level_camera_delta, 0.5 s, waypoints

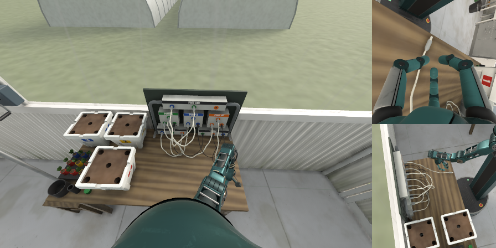R 160 800 234, -54 70 -47, -84 -46 27, 23, tips 0 -20 153, 17 10 152, -17 10 152. Base. Camera 1640, 0 74 67, 100 0 0

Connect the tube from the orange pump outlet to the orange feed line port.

R488531482486470492501t500500500i500500500m500500500 B500500500
